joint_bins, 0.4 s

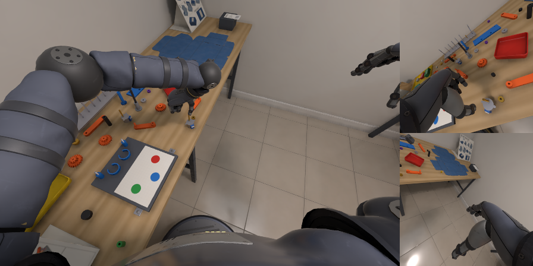R joints 44 123 -38 119 110 -51 8, 379 -479 1128, 0 0 -100, 100 0 0, 96, tips 15 -12 123, 21 106 124, 4 106 125, -13 107 122, -28 104 102. L joints 94 -4 -114 71 -101 98 -39, 561 2 909, -1 0 -100, -40 -92 0, 32, tips 15 -14 124, 16 -79 125, 6 -43 75, -10 -40 66, -21 -39 60. Torso joints 695. Base. Camera 121 -10 1394, 55 -8 -83, -14 -99 0

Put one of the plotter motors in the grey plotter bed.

128 128 128 128 128 128 128 255 128 128 128 128 128 128 128 128 128 128 128 128 128 128 128 119 125 138 125 110 131 116 87 128 128 128 128 128 128 128 128 128 128 128 128 128 128 128 128 128 128 128
